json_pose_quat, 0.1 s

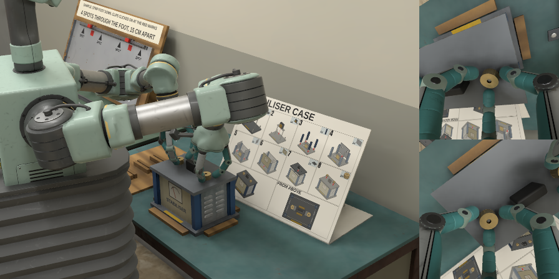R 426 10 144, -6 20 -98, 71 70 9, 32, tips 0 -24 146, 21 12 147, -21 12 146. L 388 126 145, 7 -20 -98, -45 87 -21, 33, tips 0 24 146, 21 -12 146, -21 -13 147. Base. Camera -61 -1397 909, 30 86 -41, 94 -35 -3
{"right": {"position": [0.426, 0.010, 0.144], "rotation": [0.068, -0.382, -0.918, -0.078], "gripper": 0.032, "thumb": [0.000, -0.024, 0.146], "index": [0.021, 0.012, 0.147], "middle": [-0.021, 0.012, 0.146]}, "left": {"position": [0.388, 0.126, 0.145], "rotation": [0.011, -0.234, 0.967, -0.104], "gripper": 0.033, "thumb": [0.000, 0.024, 0.146], "index": [0.021, -0.012, 0.146], "middle": [-0.021, -0.013, 0.147]}, "base": [0.000, 0.000, 0.000]}

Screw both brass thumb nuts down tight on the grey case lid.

{"right": {"position": [0.426, 0.010, 0.142], "rotation": [0.068, -0.386, -0.916, -0.078], "gripper": 0.023, "thumb": [0.000, -0.020, 0.147], "index": [0.016, 0.009, 0.147], "middle": [-0.018, 0.010, 0.147]}, "left": {"position": [0.388, 0.127, 0.144], "rotation": [0.011, -0.233, 0.967, -0.104], "gripper": 0.025, "thumb": [0.000, 0.020, 0.146], "index": [0.018, -0.010, 0.146], "middle": [-0.017, -0.010, 0.147]}}
